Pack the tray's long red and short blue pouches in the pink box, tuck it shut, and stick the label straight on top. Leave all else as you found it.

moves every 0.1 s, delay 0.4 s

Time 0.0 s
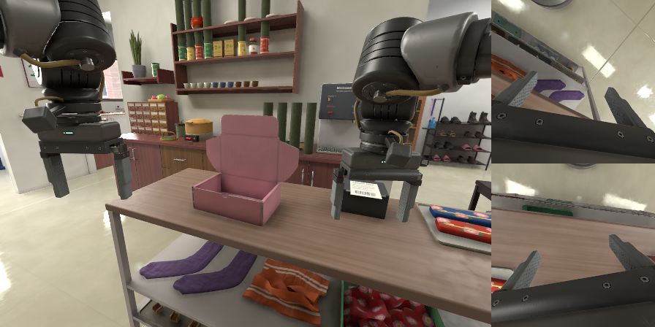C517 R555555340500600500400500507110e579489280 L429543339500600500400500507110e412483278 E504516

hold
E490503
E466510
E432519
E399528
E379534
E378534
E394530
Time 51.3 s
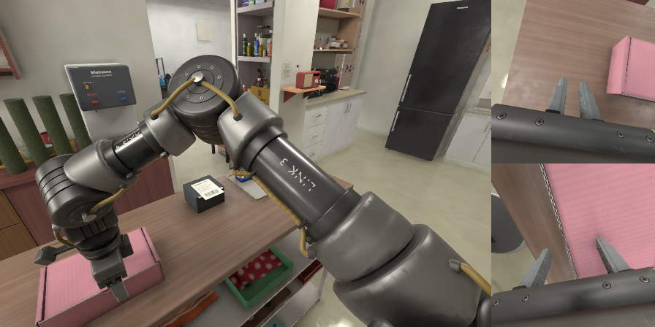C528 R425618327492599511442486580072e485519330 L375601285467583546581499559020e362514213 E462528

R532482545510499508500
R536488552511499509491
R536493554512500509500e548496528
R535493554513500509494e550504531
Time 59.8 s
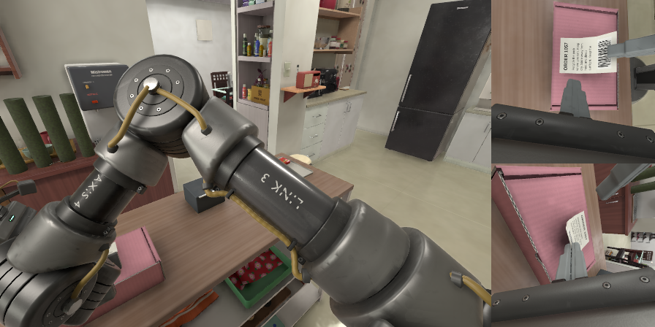C528 R416609329454564562462423552000e474520317 L395603336545586522544500410000e380530254 E462528

L507518505
L501512501
R499500500500500500513 L500505499
L500497498
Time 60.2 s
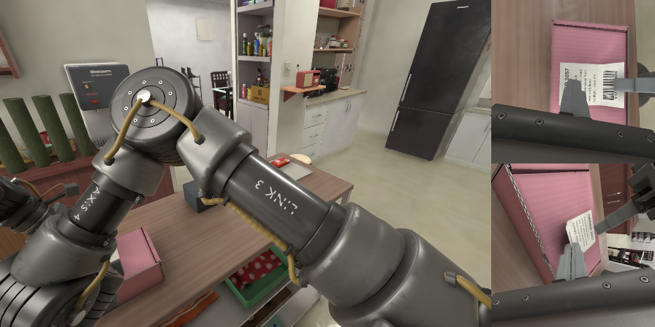C528 R416611329454564562462423552000e472521316 L407612344545586522544500410000e386536262 E462528

L501490494
R500499501 L505489485
R500498500 L508495475
R499496501 L507505477
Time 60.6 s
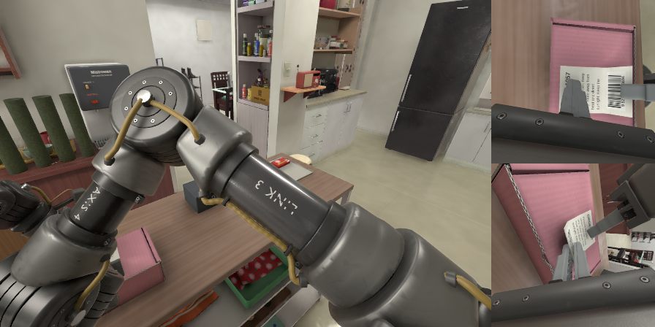C528 R416611329454564562462423552013e472521317 L407614345545586522544500410000e386538263 E462528

L503512486
R499497502 L500512496
hold
R503498497
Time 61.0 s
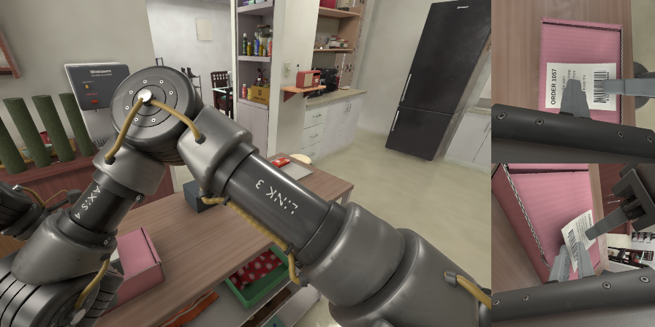C528 R416611329454564562462423552013e472521317 L409612338545586522544500410000e380534257 E462528

R506499492
R509500490
R513500493
R522497504
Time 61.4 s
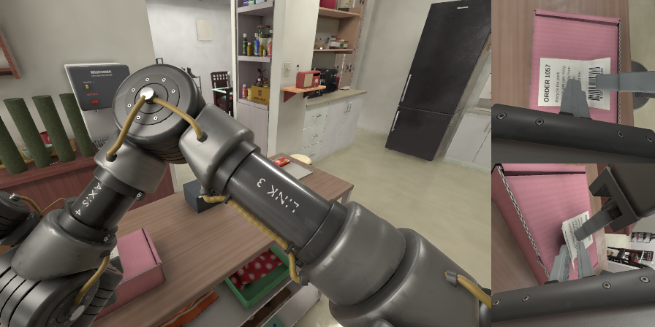C528 R416610329454564562462423552013e473521317 L409614337545586523544500410000e379535256 E462528

R530493517499500499513e519486516 L500504500
R534487532497500497500 L502496498
R533483541494500495526 L506489496499500501500
R532480546492500494500 L516487488
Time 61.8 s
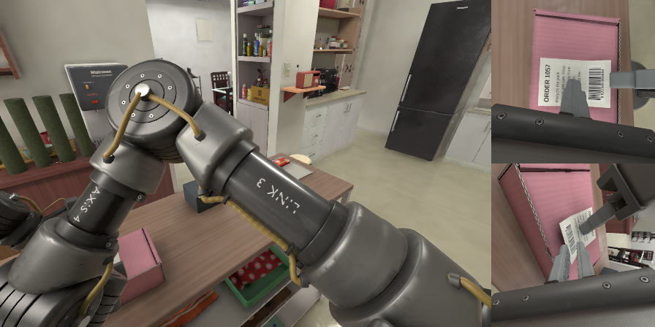C528 R421610327454564562462423552013e473519316 L409614337546586523544500410000e379535257 E462528

R532478546491500494523 L525493480
R532478545491500494500 L523505481
R530479543492500494508e566492531 L514515489
R526483538493500495500e555494521 L504515497
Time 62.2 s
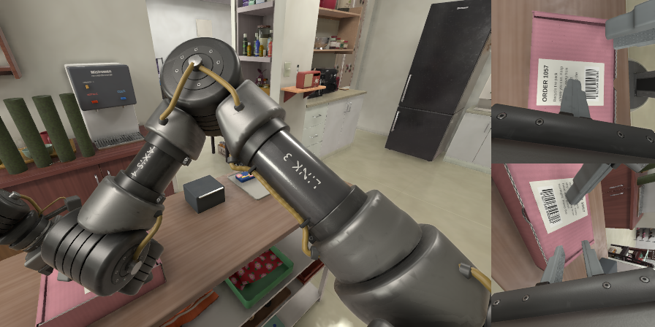C528 R434604340458570558458428556039e491512331 L412612335545587522544500410000e379533255 E462528

R521486531494500496500
R513492518 L500492500
L498481498500500500516
R500499501500500499500 L488469491
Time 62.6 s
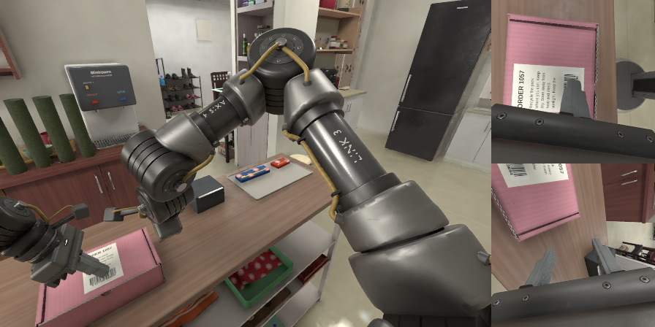C528 R445596357463579550454438563060e516509344 L418615330545587522544500410000e376534253 E462528

L475465482500500500534
L466465475
L463468472500500500533
L462470471
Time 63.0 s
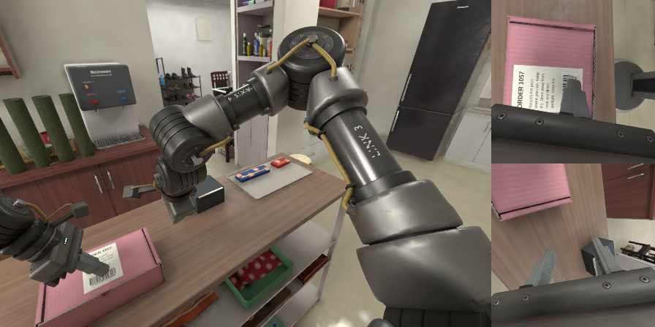C528 R448594361465581547452441565060e523509346 L417609329545587522544500410005e376530250 E462528

L463471472499500500512e491478467
L469476478
L478483484
L489491491
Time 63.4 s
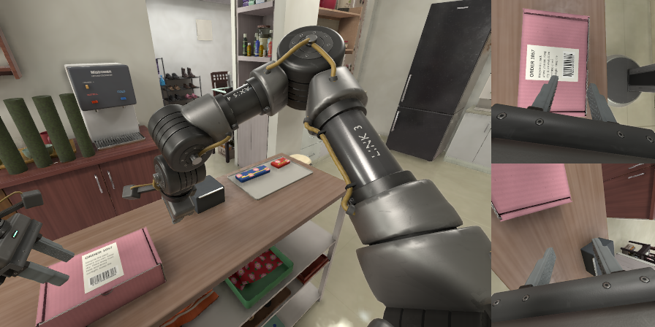C528 R448594361465581547452441565060e523509346 L403597319545587523544501410052e370522238 E462528

L495496497500500500500
hold
hold
hold
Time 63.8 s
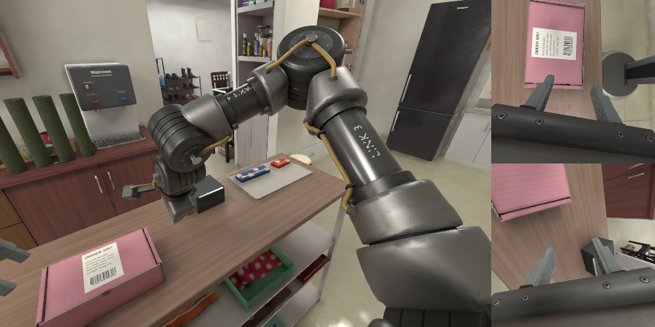C528 R448594361465581547452441565060e523509346 L394589312545587522544500410060e368516230 E462528

hold
hold
hold
hold
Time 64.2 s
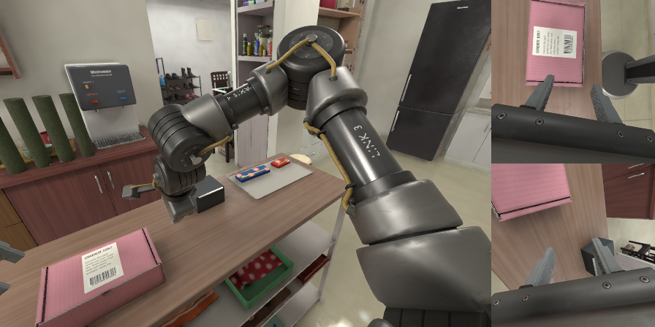C528 R448594361465581547452441565060e523509346 L394589312545587522544500410060e368516230 E462528

hold
hold
hold
hold
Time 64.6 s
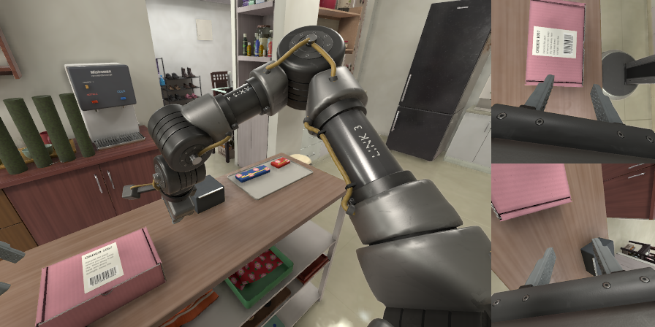C528 R448594361465581547452441565060e523509346 L394589312545587522544500410060e368516230 E462528

hold
hold
hold
hold
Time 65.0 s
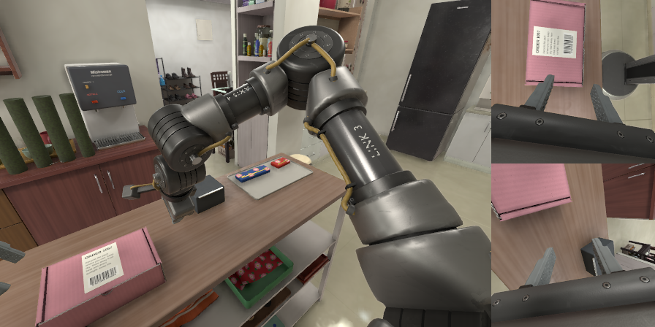C528 R448594361465581547452441565060e523509346 L394589312545587522544500410060e368516230 E462528

done
